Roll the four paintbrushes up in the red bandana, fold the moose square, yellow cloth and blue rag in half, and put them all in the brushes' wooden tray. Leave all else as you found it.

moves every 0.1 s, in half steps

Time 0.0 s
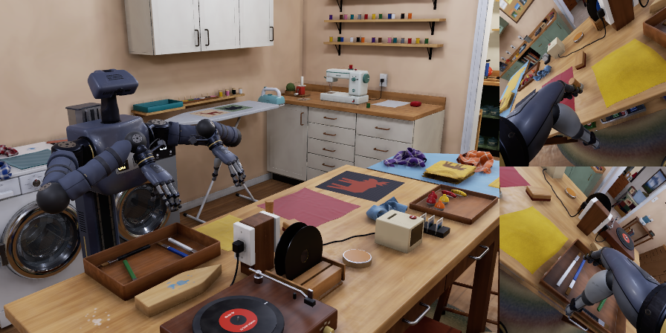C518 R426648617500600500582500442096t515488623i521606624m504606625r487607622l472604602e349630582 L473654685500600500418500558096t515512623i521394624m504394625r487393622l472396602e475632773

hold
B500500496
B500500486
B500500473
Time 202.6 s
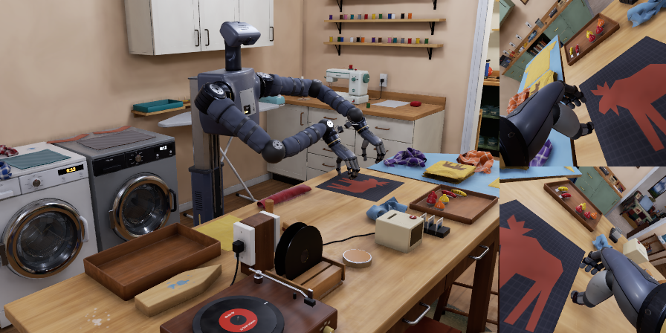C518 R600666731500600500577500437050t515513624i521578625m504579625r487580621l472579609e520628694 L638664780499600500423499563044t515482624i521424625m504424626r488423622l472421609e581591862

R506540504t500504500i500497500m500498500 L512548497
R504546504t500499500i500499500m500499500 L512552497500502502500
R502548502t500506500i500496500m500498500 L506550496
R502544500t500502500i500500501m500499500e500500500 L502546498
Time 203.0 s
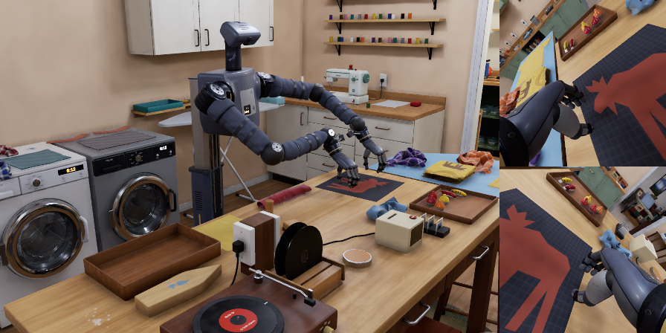C518 R601676732499600501577502436043t515518624i521575625m504577625r487577622l472579609e518631697 L640676779498600501423498564044t515482624i521424625m504424626r488423622l472421609e583596858

R500538500t500506500i500498500m500498500e504490492 L500540500
R500530500t500499500i500501500m500500501e502496496 L500534500
R500524500m500501500 L500524500
R498518500m500501500 L498516500
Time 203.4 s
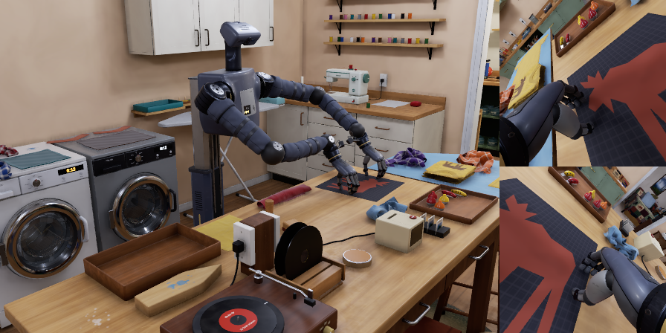C518 R601682732499600501577501436043t515518624i521575625m504576625r487577622l472579609e519630697 L640682779498600500423498564043t515482624i521424625m504424625r488423622l472421609e583600856

R498508500i500501500 L500508500
L498506500502500500500m500499500
R500506498502500502500
hold
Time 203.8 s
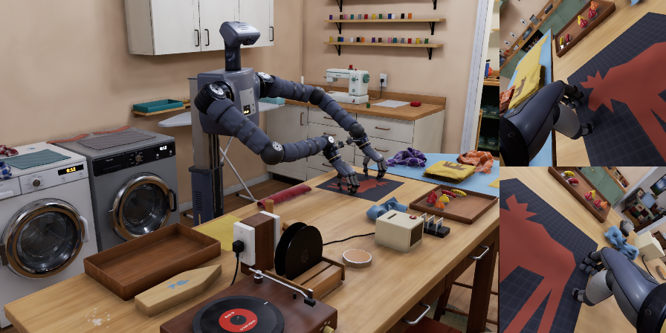C518 R601682732499600501577501436044t515518624i521576625m504577625r487577622l472579609e519630697 L640682779499600501423499564044t515483624i521424625m504424625r488423622l472421609e583600855

Li500499500
R500506500t500504500i500496500m500496500r500496500l500495500 Lt500496500i500504500m500503500r500504500l500504500
R500506500500500500500t500505500m500495500r500495500l500494500 L500506502500500500500t500495500i500505500m500504500r500505500l500505500
R500506500498500500500i500495500r500495500l500494500 Lt500495500m500504500r500505500l500505500
Rt500504500i500495500m500496500r500495500l500495500 L498504502500500500500t500496500i500505500m500504500r500505500l500505500
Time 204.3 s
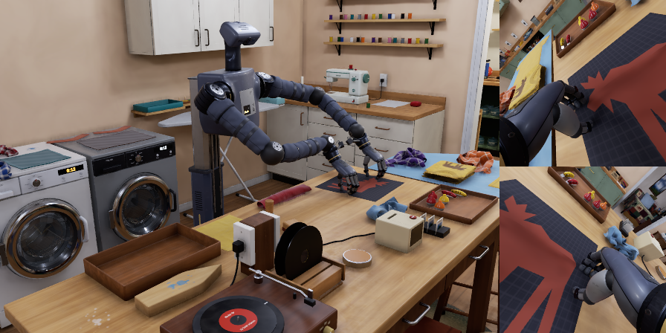C518 R601682732500600500577500436036t515521624i521573625m504572625r487572621l472573609e519630697 L641682779500600500423500564036t515479624i521427625m504428625r488428622l472426609e583600855

Ri500495500m500496500r500495500l500495500 Lt500496500i500505500m500504500r500505500l500505500
Rt500504500i500495500m500496500r500495500l500495500 Lt500496500i500505500m500504500r500505500l500505500
Rt500504500i500495500m500496500r500495500l500495500 Lt500496500i500505500m500504500r500505500l500505500
Rt500505500i500495500m500496500r500495500l500495500 Lt500495500i500505500m500504500r500505500l500505500
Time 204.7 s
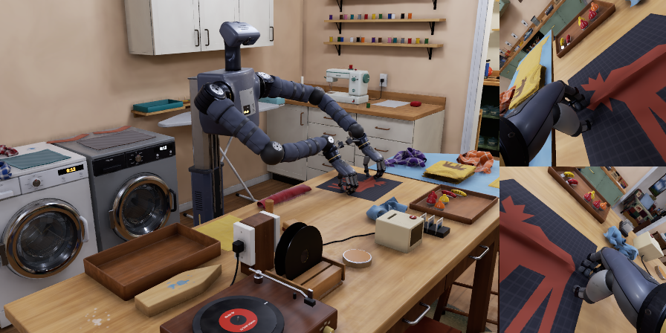C518 R601682732500600500577500436028t515524624i521568625m504567625r487565622l472567609e519630697 L640682779500600500423500564027t515475625i521433625m504433625r488434622l472432609e583600856

Rt500505500i500495500m500496500r500495500l500495500 Lt500495500i500505500m500504500r500505500l500505500
Rt500505500i500494500m500496500r500495500l501495500 Lt500495500i500505500m500504500r500505500l500506500
Rt500505500i500494500m500496500r500495500l501495500 Lt500495500i500505500m500504500r500505500l500506500
R498506500t500505500i500494500m500495500r500495500l500495500 Lt500494500i500505500m500504500r500505500l501506500
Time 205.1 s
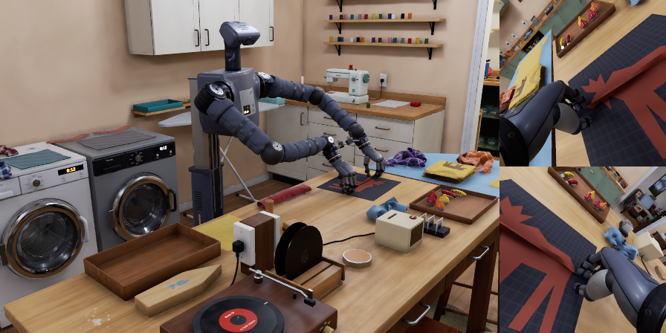C518 R601682732500600500577500436018t515530625i521562626m504562625r487559622l473560609e519630697 L640682779500600500423500564017t515471625i521440625m504438625r488441622l472440609e583600856

Rt500505500i500494500m500495500r500495500l500495500 Lt500494500i500505500m500504500r500505500l501506500
Rt500505500i500494500m500495500r500495500l500495500 Lt500493499i500505500m500504500r500505500l500506500
Rt500505500i500493500m500495500r500495500l500495500 Lt500493499i500506500m500505500r500505500l500505500
Rt500506500i500493499m500495500r500495500l500495500 Lt500494500i500506500r500505500l500506500
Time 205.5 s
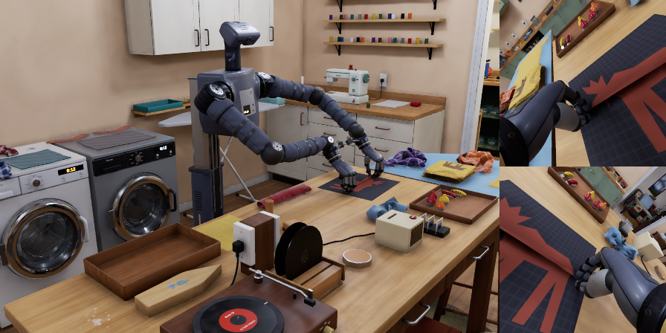C518 R601682732500600500577500436005t515535625i521556626m504556625r487553622l472554609e519630697 L640682779500600500423500564004t515464624i521446626m504443625r488447622l472447609e583600856

Rt500506500i500492498m500495500r500494500l500495500 L500506502t500496500i500506499m500505500r500505500
Rt500506500i500493498m500495500 Lt500495500i500506498m500505500r500505500
Rt500507500i500495499m500495500 Lt500494500m500505500
Rt500503499i500497499m500499500 Lt500497500i499503499m500505500
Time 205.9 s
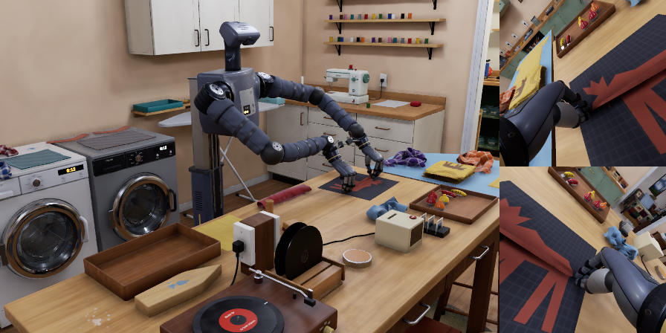C518 R601682732500600500577500436000t515540626i521552626m504550626r487547622l472549609e519630697 L640682779500600500423500564000t515460625i522448626m504449625r488453622l472451609e583600856

Rt501518493i499489496m501496497 Lt500497499m500501500
Rt503531486i498483493m501492496 Lt501488496i499508497m500502498
Rt505539480i497479490m501490495 Lt503475489i498515494m501506496
Lt505464481i498521490m501509495
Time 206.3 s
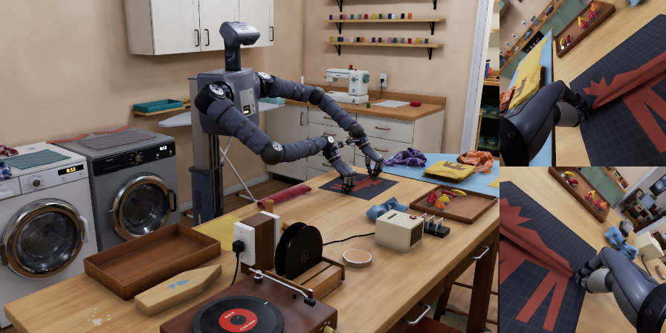C518 R601682732500600500577500436000t514542625i521549625m505550626r487547622l472549609e519630697 L640682779500600500423500564000t514459625i520447626m504450625r488453622l472451609e583600856

Lt506463480i498523490
Lt506463480
hold
hold
Lm500510495
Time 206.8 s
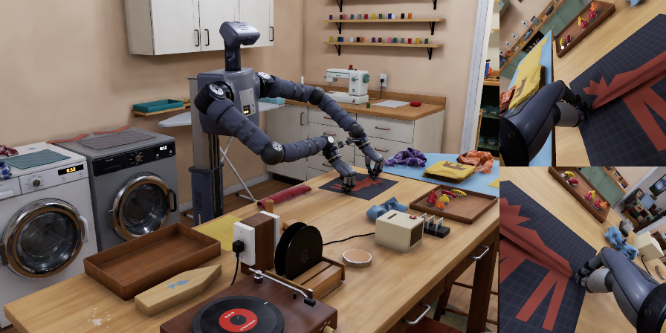C518 R601682732500600500577500436000t515542625i522549625m505550626r487547622l472549609e519630697 L640682779500600500423500564000t514458625i521448626m504450625r488453622l472451609e583600856

hold
hold
Lt506464481
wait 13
Lt506464481
hold
hold
Li497523489
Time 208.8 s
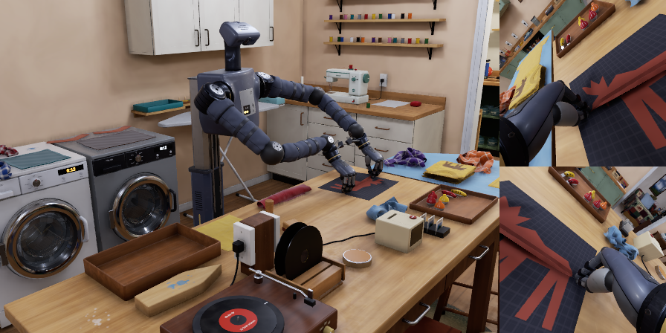C518 R601682732500600500577500436000t515542625i522549625m505550626r487547622l472549609e519630697 L640682779500600500423500564000t513457624i521448626m502450625r488453622l472451609e583600856

hold
hold
hold
hold
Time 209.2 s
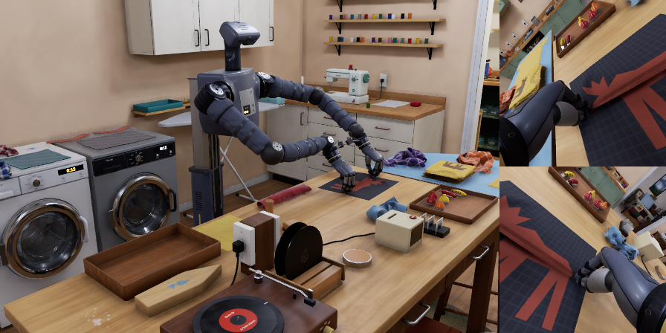C518 R601682732500600500577500436000t515542625i522549625m505550626r487547622l472549609e519630697 L640682779500600500423500564000t514456624i522448626m502450625r488453622l472451609e583600856

hold
hold
hold
hold
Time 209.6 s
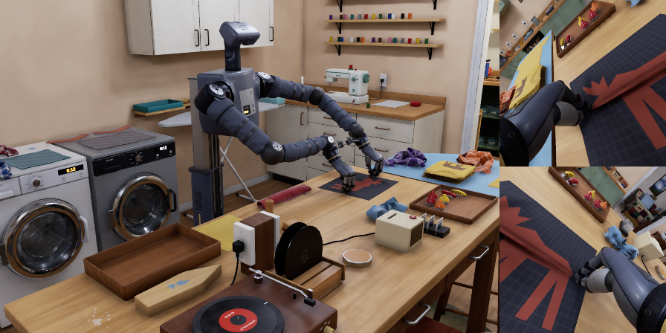C518 R601682732500600500577500436000t515542625i522549625m505550626r487547622l472549609e519630697 L640682779500600500423500564000t513456624i522448626m502450625r488453622l472451609e583600856

hold
hold
hold
hold
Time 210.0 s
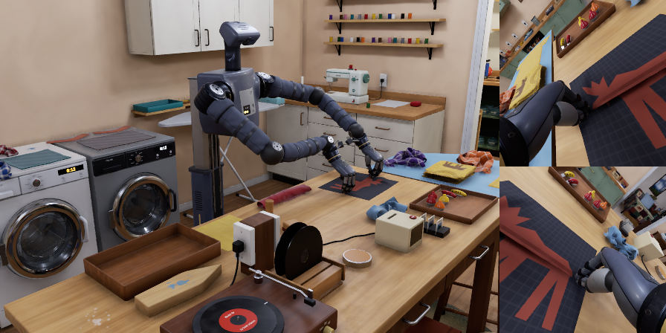C518 R601682732500600500577500436000t515542625i522549625m505550626r487547622l472549609e519630697 L640682779500600500423500564000t513456624i522448626m501450625r488453622l472451609e583600856

hold
hold
hold
hold
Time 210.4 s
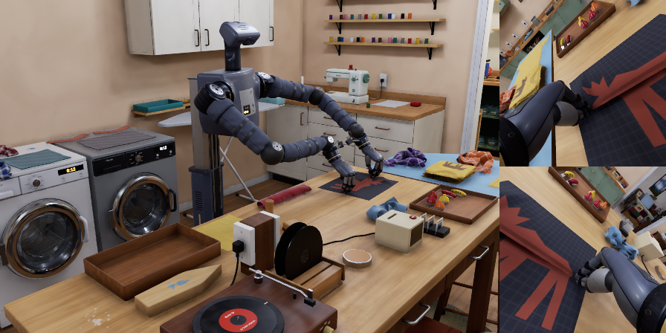C518 R601682732500600500577500436000t515542625i522549625m505550626r487547622l472549609e519630697 L640682779500600500423500564000t513455624i522448626m501450626r488453622l472451609e583600856

hold
hold
hold
hold
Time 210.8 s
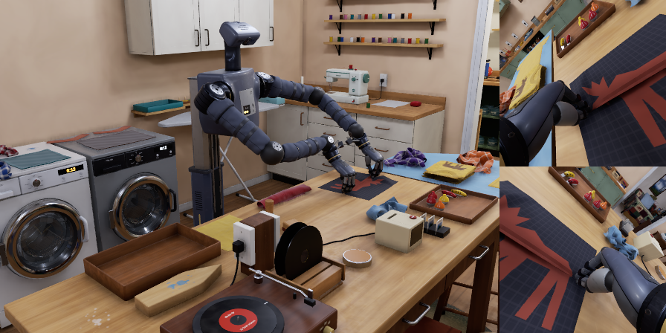C518 R601682732500600500577500436000t515542625i522549625m505550626r487547622l472549609e519630697 L640682779500600500423500564000t513455624i522448626m501449626r488453622l472451609e583600856

hold
hold
hold
R502498498 L502498502
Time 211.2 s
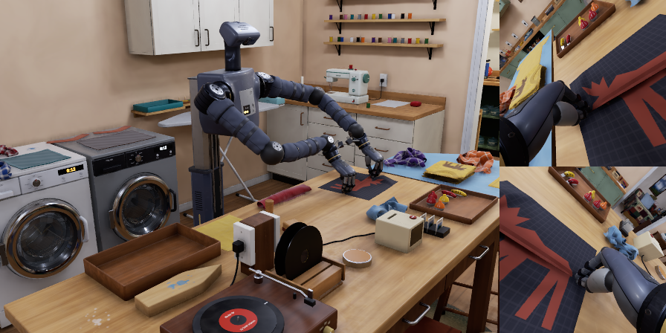C518 R601682732500600500577500436000t515542625i522549625m505550626r487547622l472549609e519630697 L640682779500600500423500564000t513455624i522448626m501449626r488453622l472451609e583600856

R500488498 L502490502
R500476498 L502476500
R498466498 L498464500
R498456500498500498500 L498454500498500498500e501474510
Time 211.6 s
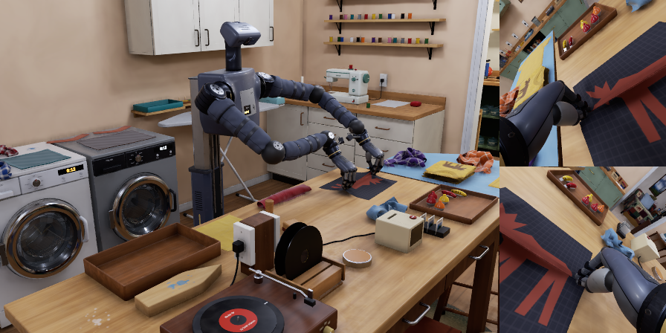C518 R601676732500600500577500436000t515542625i522549625m505551626r487547622l472549609e519629696 L640677779500600500423500564000t512454624i522448626m501448626r488453622l472451609e582598857

R498450498 L500450500e499470514
R500446498498500498500 L502446502498500498500e495478518
R502444498 L500444500e495482516
R500444500498500498500 L502442500498500498500e497480512
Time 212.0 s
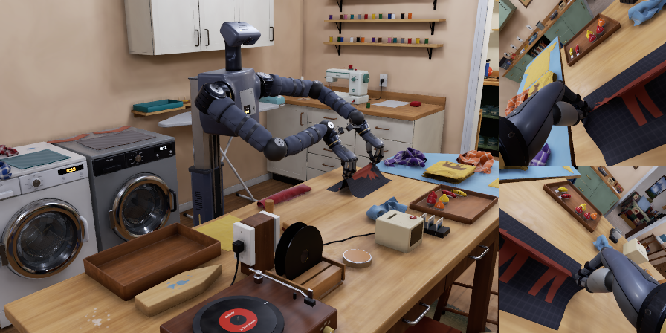C518 R601664732501600499577498436000t515542625i522549625m505551626r487547622l472549609e521625694 L641664779501600499423502564000t512454623i522448626m501448626r488453622l472451609e582593861

R500442498 L502442498498500496500
R500446496496500496500 L502446498496500496500
R504450496494500494500 L502450498496500496500
R506458496494500494500 L506456496494500494500
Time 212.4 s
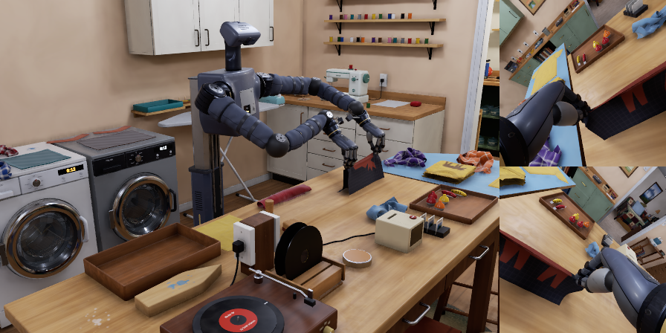C518 R602653731505600496577493436000t515542625i522549625m505550626r487547622l472549609e523621693 L641652778505600496423507564000t512454623i522448626m501448626r488453622l472451609e581589864

R506462496494500494500e510478493 L506464494494500494500
R504470494494500494500 L506470496494500494500
R504476494496500494500 L506474494494500494500
R504482496496500496500 L504480494496500496500
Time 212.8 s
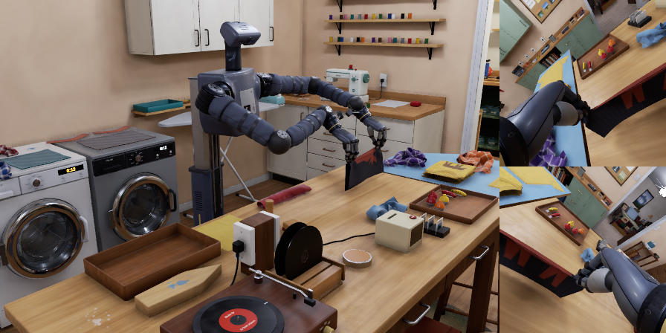C518 R604646730510599492576487437000t515542625i522549625m505550626r487547622l472549609e525618691 L643646777510599492424513563000t512454623i522448626m501448626r488453622l472451609e580588865

R502486496 L502486498498500498500
R500494498498500498500 L502494500
R500498500
hold
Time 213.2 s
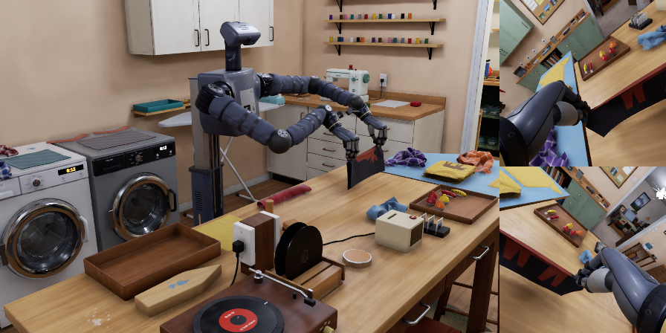C518 R604645730511599491576486437000t515542625i522549625m505550626r487547622l472549609e525617691 L643645777510599491424514563000t512454623i522448626m501448626r488453622l472451609e580588865

hold
hold
hold
hold
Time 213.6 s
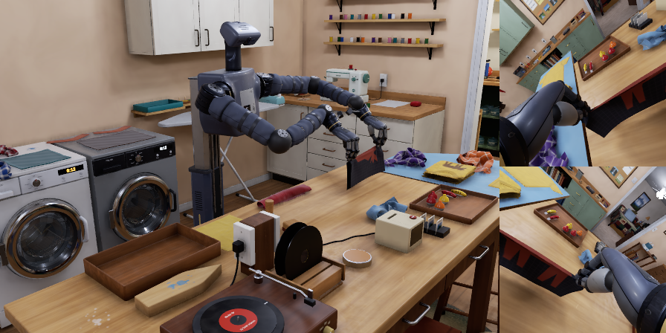C518 R604645730511599491576486437000t515542625i522549625m505550626r487547622l472549609e525617691 L643645777510599491424514563000t512454623i522448626m501448626r488453622l472451609e580588865

hold
hold
R496504502 L496504504498500498500
R492510508 L490510507
R485516511498500498500 L485516511498500498500
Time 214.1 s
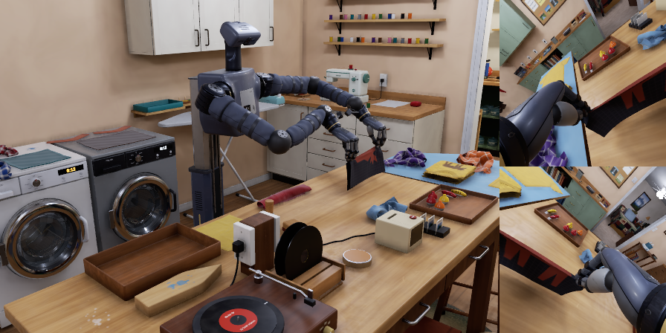C518 R603646730511599491576486437000t515542625i522549625m505550626r487547622l472549609e525618692 L642646778511599490424515563000t512454623i522448626m501448626r488453622l472451609e579588867

R481522515496500496500 L481520515498500496500
R477528517496500496500 L477526519496500496500
R473530521496500496500 L475530521496500496500
R471532524 L473534525
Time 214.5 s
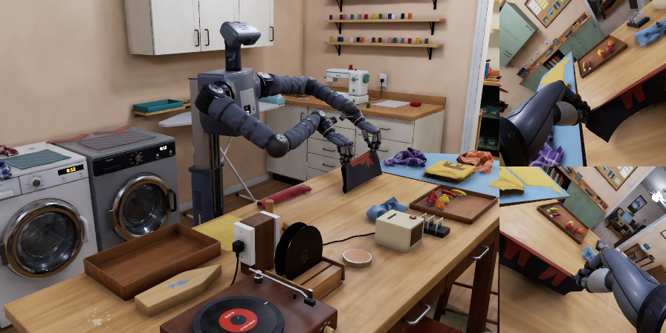C518 R598652734514598488576482437000t515542625i522549625m505550626r487547622l472549609e523622693 L638652782514598488424518563000t512454623i522448626m501448626r488453622l472451609e575590871

R471534524498500498500 L471534524498500498500m504512494
R471534524498500498500 L471534524496500498500
R471534524498500498500e492516508 L471534524498500498500
R471534524 L471532524m501513493
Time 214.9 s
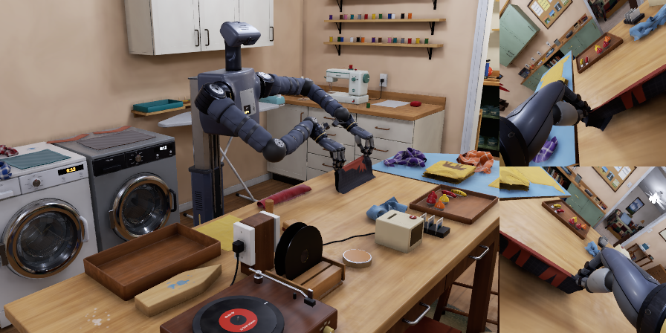C518 R592659740516598487575479438000t515542625i522549625m505550626r487547622l472549609e520627695 L631659787516598487424521562000t513454624i523448626m505447627r488453622l472451609e570591876

R471532522 L471532524
R471532524 L471532524
R471534524 L471534524
R469534524 L471534524
